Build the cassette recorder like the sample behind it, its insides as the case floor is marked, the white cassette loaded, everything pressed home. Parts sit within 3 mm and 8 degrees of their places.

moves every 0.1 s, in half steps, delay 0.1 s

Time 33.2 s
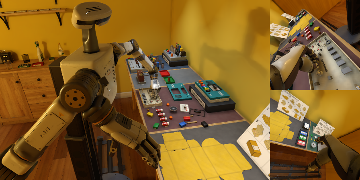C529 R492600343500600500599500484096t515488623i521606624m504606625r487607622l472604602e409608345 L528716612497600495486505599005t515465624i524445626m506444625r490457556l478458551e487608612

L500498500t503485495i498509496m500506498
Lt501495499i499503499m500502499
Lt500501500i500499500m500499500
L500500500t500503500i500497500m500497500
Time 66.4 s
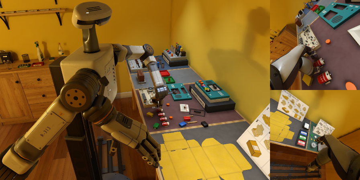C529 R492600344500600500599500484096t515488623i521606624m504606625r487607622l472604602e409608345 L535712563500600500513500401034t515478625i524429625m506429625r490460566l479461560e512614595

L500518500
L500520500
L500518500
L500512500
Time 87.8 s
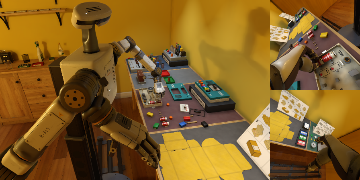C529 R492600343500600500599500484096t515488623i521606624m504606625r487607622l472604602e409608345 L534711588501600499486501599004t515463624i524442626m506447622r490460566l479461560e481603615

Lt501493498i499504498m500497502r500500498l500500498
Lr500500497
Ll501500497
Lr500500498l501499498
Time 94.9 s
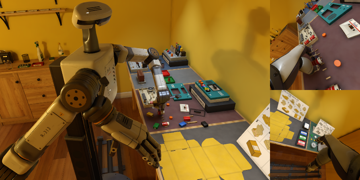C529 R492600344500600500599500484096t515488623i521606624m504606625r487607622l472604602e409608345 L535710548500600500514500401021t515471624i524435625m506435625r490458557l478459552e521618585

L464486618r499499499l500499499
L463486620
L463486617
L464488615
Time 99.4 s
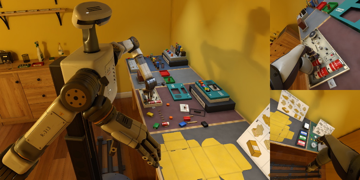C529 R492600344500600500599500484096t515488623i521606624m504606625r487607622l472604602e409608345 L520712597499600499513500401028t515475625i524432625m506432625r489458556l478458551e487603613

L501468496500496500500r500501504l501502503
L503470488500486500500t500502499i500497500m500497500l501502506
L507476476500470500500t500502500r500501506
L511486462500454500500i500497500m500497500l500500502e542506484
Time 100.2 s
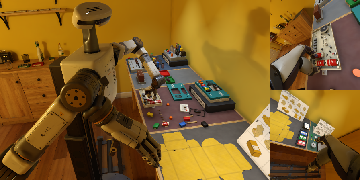C529 R492600344500600500599500484096t515488623i521606624m504606625r487607622l472604602e409608344 L523705585500600499559499419034t515478625i524429625m506429625r490460565l478461558e494604610

L518504433500420500500l501500501
L518504433500420500500
L517504435499420502500
L519504436499420502500
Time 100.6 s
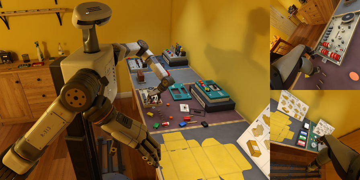C529 R492600344500600500599500484096t515488623i521606624m504606625r487607622l472604602e409608344 L527705571500600500593500463034t515478625i524429625m506429625r490460566l479461559e503608604

L519504436500420500500e516508487
L519504436500422500500
L518502433498420499500
L518504433498420499500
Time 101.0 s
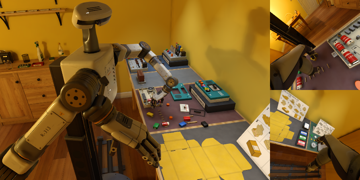C529 R492600344500600500599500484096t515488623i521606624m504606625r487607622l472604602e409608345 L531706558500600500598500518034t515478625i524429625m506429625r490460566l479461559e507611601

L519504436498420499500
L519504436500420500500
L518502437500420500500
L517504435499420497500
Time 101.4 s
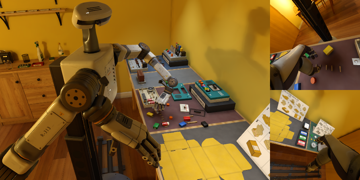C529 R492600344500600500599500484096t515488623i521606624m504606625r487607622l472604602e409608344 L535707545499600500574500567034t515478625i524429625m506429625r490460566l479461559e506613601

L517504435499420497500
L516504436499422497500
L518504437498424499500e497492505
L514506442498430499500e502494501
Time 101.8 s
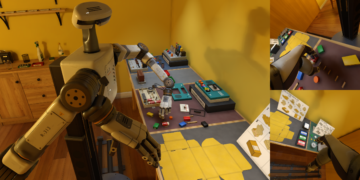C529 R492600344500600500599500484096t515488623i521606624m504606625r487607622l472604602e409608345 L538708531499600500527500596034t515478625i524429625m506429625r490460566l479461559e504613602

L513506451499442497500e507494497
L507508464499456497500
L504510479499474497500
L502514489498486499500
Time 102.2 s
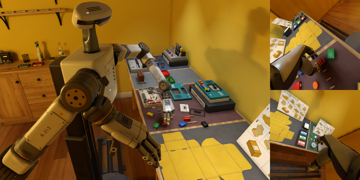C529 R492600344500600500599500484096t515488623i521606624m504606625r487607622l472604602e409608344 L541709523500600500493500600034t515478625i524429625m506429625r490460566l479461559e505612602

L501514496
L500512500
hold
L500502500
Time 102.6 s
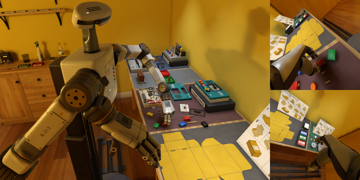C529 R492600344500600500599500484096t515488623i521606624m504606625r487607622l472604602e409608345 L541712522500600499486501599034t515478625i524429625m506429625r490460566l479461559e506614601

L500502500
hold
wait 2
L500502500
L500506500
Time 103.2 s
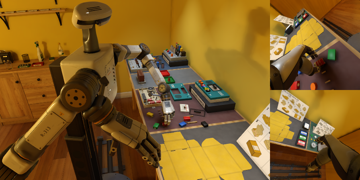C529 R492600344500600500599500484096t515488623i521606624m504606625r487607622l472604602e409608345 L541712522500600499486501599034t515478625i524429625m506429625r490460566l479461559e506614601

L500512500502500501500
L500516500
L498518499
L500518500
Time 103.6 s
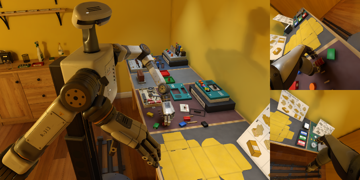C529 R492600344500600500599500484096t515488623i521606624m504606625r487607622l472604602e409608345 L541714522500600500487500599034t515478625i524429625m506429625r490460566l479461559e507615600

L500514500
L499510502t500494500i500505500m500505500
hold
Lt500494500i500505500m500505500
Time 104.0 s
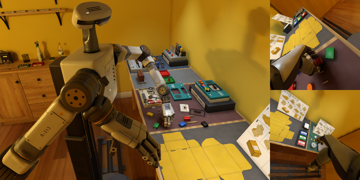C529 R492600344500600500599500484096t515488623i521606624m504606625r487607622l472604602e409608345 L541717522500600500486500599032t515477625i524430625m506430625r490460566l479461559e507617599

Lt500495500i500505500m500505500
Lt500499500i500505500m500505500
Lt500496498i499501499m500501499
Lt501491497i499502499m500502498r500500498l500500499
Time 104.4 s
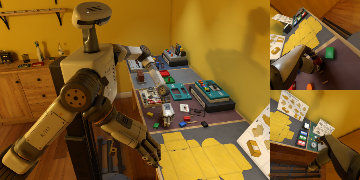C529 R492600344500600500599500484096t515488623i521606624m504606625r487607622l472604602e409608345 L541717522500600500486500599023t515473625i524435626m507435626r490460566l479461559e507617599

Lt501487496i499504498m499504497r500500497l500500497
Ll501500497
L501496498t501490498i499506499r500500497
L501494498m500505499r500500497l501499498
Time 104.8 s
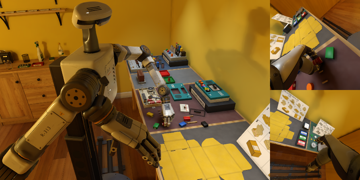C529 R492600344500600500599500484096t515488623i521606624m504606625r487607622l472604602e409608345 L541717522500600500486500599021t515470624i524434625m506434625r490460563l479461556e507617599

L500488500l500500498
L499484502t500490497r500500497l500500498
L498480506l500500498
L498476513r500499497l500499498
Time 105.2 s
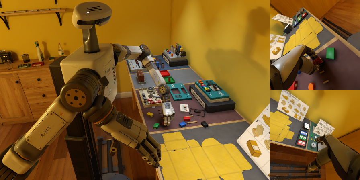C529 R492600344500600500599500484096t515488623i521606624m504606625r487607622l472604602e409608345 L541715522500600500487500599021t515471624i523434626m506435625r490460560l479460554e507616600

L498476532
L495478554
L489484584i500505498r500499498l500499499
L489484606
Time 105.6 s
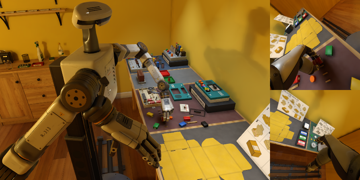C529 R492600344500600500599500484096t515488623i521606624m504606625r487607622l472604602e409608345 L540711528500600500487500599021t515471624i523435626m506434625r490459558l478460552e502612604

L487486621
L487486624m500505498r500499499l500499499
L487488624
L487488624
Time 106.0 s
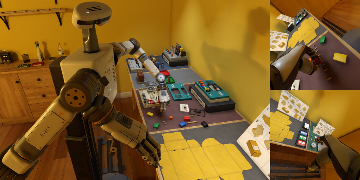C529 R492600344500600500599500484096t515488623i521606624m504606625r487607622l472604602e409608345 L538707554500600500486500599021t515471624i524435625m506435625r490458556l478458551e489606612

L487488624
L487488624
L487488624
L488490615
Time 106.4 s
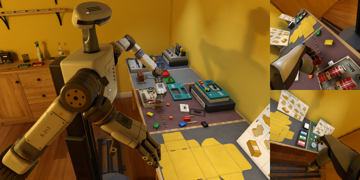C529 R492600344500600500599500484096t515488623i521606624m504606625r487607622l472604602e409608345 L535705579500600500486500599021t515471624i524435625m506435625r490458556l478458551e480600615

L489494596
L492498574
L496506545
L498510525
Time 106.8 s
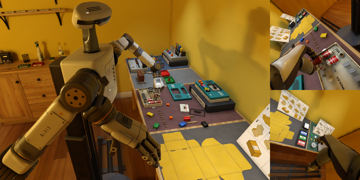C529 R492600344500600500599500484096t515488623i521606624m504606625r487607622l472604602e409608345 L533704597500600500486500599021t515471624i524435625m506435625r490458556l478458551e477598616

L499512509
L501510503
L500508500
L500506500
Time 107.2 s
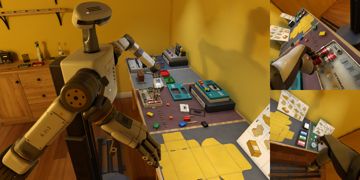C529 R492600344500600500599500484096t515488623i521606624m504606625r487607622l472604602e409608345 L533706599500600500487500599021t515471624i524435625m506435625r490458556l478458551e478600616

hold
hold
hold
L498500499t502490498r499499500
hold
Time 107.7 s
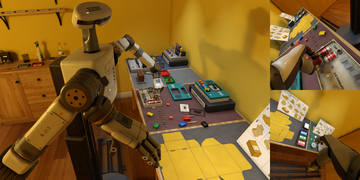C529 R492600344500600500599500484096t515488623i521606624m504606625r487607622l472604602e409608345 L533706599500600500487500599021t515471624i524435625m506435625r490458556l478458551e479600616

L498502499
L498506499
L498510499
L498512499
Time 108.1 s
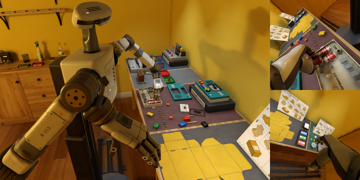C529 R492600344500600500599500484096t515488623i521606624m504606625r487607622l472604602e409608345 L533707599500600500486500599021t515471624i524435625m506435625r489457556l478458551e479600616

L498512499
L500512500
L500510500
L500510500
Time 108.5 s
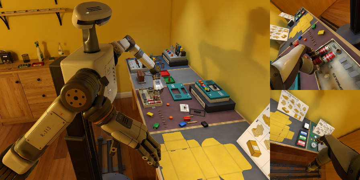C529 R492600344500600500599500484096t515488623i521606624m504606625r487607622l472604602e409608345 L533709598500600500486500599021t515471624i524435625m506435625r489457556l478458551e480602615

L500512500
L500512500
L500510500
L500508500
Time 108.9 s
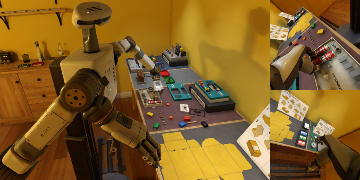C529 R492600344500600500599500484096t515488623i521606624m504606625r487607622l472604602e409608345 L533712598500600500486500599021t515471624i524435625m506435625r489457556l478458551e481603615

hold
hold
hold
Lt500490497i499504499
L499500502t500496499i500502500m500502500
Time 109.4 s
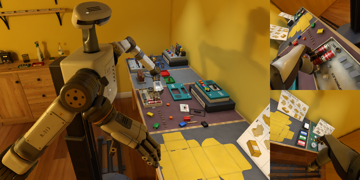C529 R492600344500600500599500484096t515488623i521606624m504606625r487607622l472604602e409608345 L533713598500600500486500599021t516471624i524435625m506435625r489457556l478458551e481604615

Lt500501500i500499500m500499500
L500500500t500503500i500497500m500497500
L500496500
L503488499t500494500i500505501m500504501r501503510l501503509
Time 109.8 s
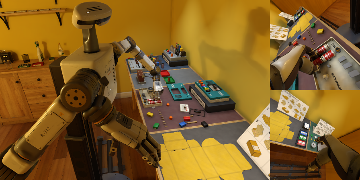C529 R492600344500600500599500484096t515488623i521606624m504606625r487607622l472604602e409608345 L533713599500600500486500599024t515473625i524433625m506434625r489457556l478458551e481603615

L503480499t500494500i500511500m500510500
L503478499i500508500m500507500
L502484501t499495500i500506500m500505500
Li500502500
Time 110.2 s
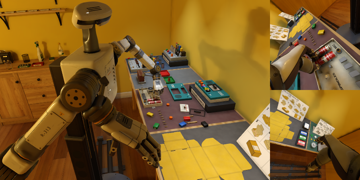C529 R492600344500600500599500484096t515488623i521606624m504606625r487607622l472604602e409608345 L533710599500600500487500599013t516468625i524440626m506440625r490460565l479461559e480602615

Lt500499500m500501500
Lt501487495i499507497m499507497r500500499l500500499
Lt500498500i500501500m500501500r499500500l501500500
L500502500i500499501
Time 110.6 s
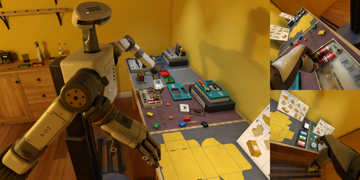C529 R492600344500600500599500484096t515488623i521606624m504606625r487607622l472604602e409608345 L533708599500600500486500599007t515465624i524443625m506443625r490460566l479461559e480601615

L500508500i500497501r500500501l500500501
L500516500
L500520500m500499500
L499522502
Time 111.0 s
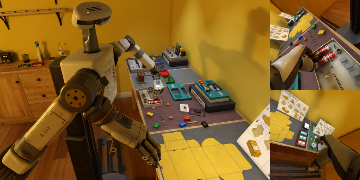C529 R492600344500600500599500484096t515488623i521606624m504606625r487607622l472604602e409608345 L533709599500600500487500599004t515463624i523444625m506444625r490460566l479461560e480602615

L498522503500498500500
L498520503
Lt501501500
hold
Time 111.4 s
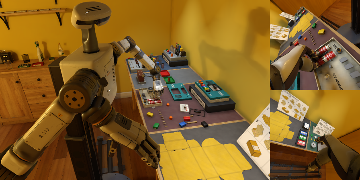C529 R492600343500600500599500484096t515488623i521606624m504606625r487607622l472604602e409608345 L533711598501600500485500599005t515463624i523443625m506443625r490460566l479461560e481603615

hold
Lm500500501
Li501499500
L499514504
L499510504m500500502
L499496504
L498480503
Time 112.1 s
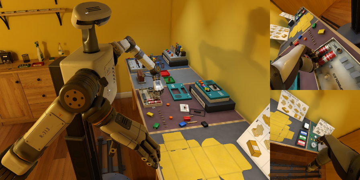C529 R492600343500600500599500484096t515488623i521606624m504606625r487607622l472604602e409608345 L533711598501600500486500599006t515463624i524443625m506442626r490460566l479461560e481603615

L499462502i499501500m500502500
L498452499m500501499
L501456498
L501472498m500500499
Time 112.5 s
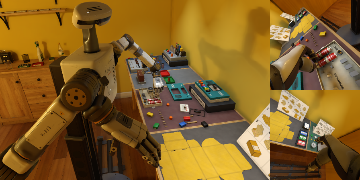C529 R492600344500600500599500484096t515488623i521606624m504606625r487607622l472604602e409608345 L533704599500600500486500599005t516464624i524443625m506443626r490460566l479461560e477599616

L502486501t499500500
hold
hold
hold
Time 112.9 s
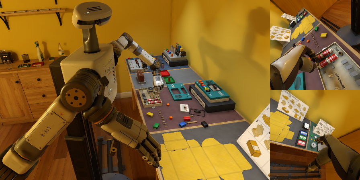C529 R492600344500600500599500484096t515488623i521606624m504606625r487607622l472604602e409608344 L533701599500600500486500599005t515464624i523443625m506443625r490460566l479461560e476597617

hold
Lt500501501i500497501
Lt500511502i500485503m499506494
L500500500t500528503i498469503m499516475
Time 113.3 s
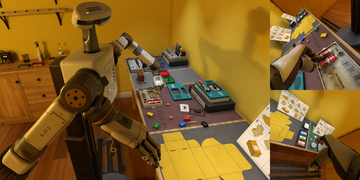C529 R492600344500600500599500484096t515488623i521606624m504606625r487607622l472604602e409608345 L533701599500600500486500599007t515465625i523441626m506444625r490460566l479461560e476597617

Lt500540499i495460499m499514459
Lt500536496i492468495m501505460
Lm501499478
hold
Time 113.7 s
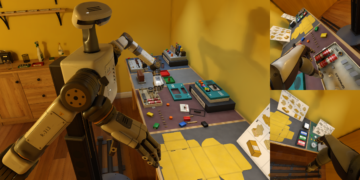C529 R492600344500600500599500484096t515488623i521606624m504606625r487607622l472604602e409608345 L533701599500600500486500599062t515506625i517400626m506458579r490460566l479461560e476597617

Lm500499497
Lt501501500
Lm500499498
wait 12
L501500498t500498500i500501500
L503500495499494502500t500484501i500512500
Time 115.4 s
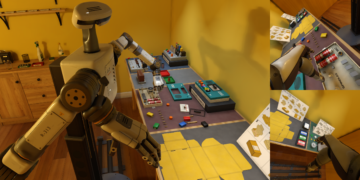C529 R492600344500600500599500484096t515488623i521606624m504606625r487607622l472604602e409608345 L533701599500600500486500599069t515512623i515398625m506457574r490460566l479461560e476597617

L508502488498486503500
L516504479498472506500t500487500i500508499
L523506470496458509500t500487500i500510500
L531506458492442512500t499486500i499513500
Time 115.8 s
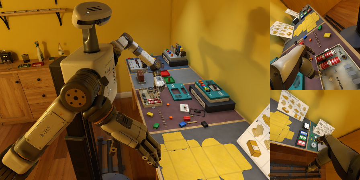C529 R492600344500600500599500484096t515488623i521606624m504606625r487607622l472604602e409608345 L535701596497600499473501596046t516495624i515411625m506457574r490460566l479461560e476597617

L535506451488432511500t500487500i500512500
L539508449485426512500t500495500i500507500e500504500
L539508449485424512500t501493499i501508499m500500499r500500499l500500499e500504500
L538508446483424508500t500499500i500504500m500499500r499500500e501506498
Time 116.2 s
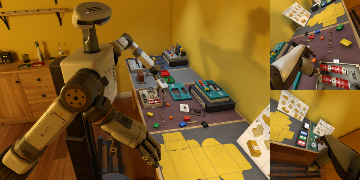C529 R492600344500600500599500484096t515488623i521606624m504606625r487607622l472604602e409608345 L542703586492599487432504573026t515481624i515425625m506457574r490460566l479461560e476598616

L536506447482426505500t500498500i500503500r499500500e501508498
L534508448483428503500t500492499i500509499m500500499r500500499
L534508448483428501500t500499500i500501500m500500501r501500500l501500500
L531508453484434499500m500500501
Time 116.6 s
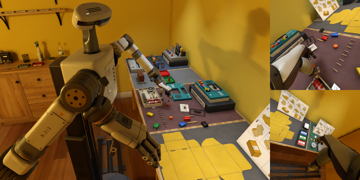C529 R492600344500600500599500484096t515488623i521606624m504606625r487607622l472604602e409608344 L550704574498596472404506529016t515475624i516432625m506456573r490460565l478461559e477599616

Re509508497 L524508461485442497500e491540499
Re482480509 L528502461486442493500e461570491
L531508453484430492500e450606481
Re487492508 L534526446479408491500e438660466
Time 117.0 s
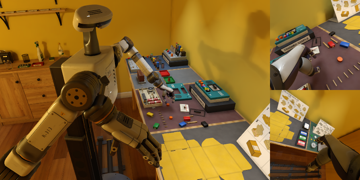C529 R493599344500600500599500484096t515488623i521606624m504606625r487607622l472604602e410609344 L555703566509593466400508498020t515478624i516429625m506456574r490460566l479461559e476604616

L531534451478392490500e428694445
L528524451481400489500e444688422
L537508441488418485500e476668400
L536510435489422483500e493664373
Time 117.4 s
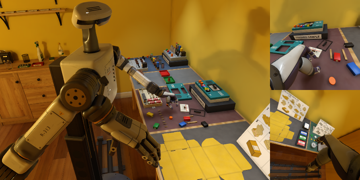C529 R492600344500600500599500484096t515488623i521606624m504606625r487607622l472604602e409608345 L562707557534588466418510443021t515478624i516429625m506456575r490460566l479461559e466635607

L536510435492422483500e508648351
L536510435493424481500e526626335
L538508432496424481500e543600327
L536508435498430482500e556570333
